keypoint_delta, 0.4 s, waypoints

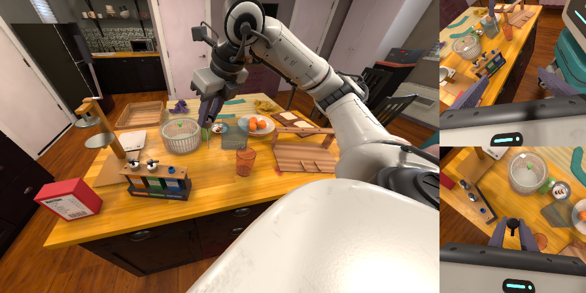R -40 226 395, -30 90 32, 73 0 68, 30. L -301 191 43, 54 66 52, 68 3 -74, 128. Base. Head -42 40. Camera 531, 0 64 77, 100 0 0

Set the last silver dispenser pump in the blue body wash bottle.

R379521450504500502494500495 L500500500500500500500500500 E500500
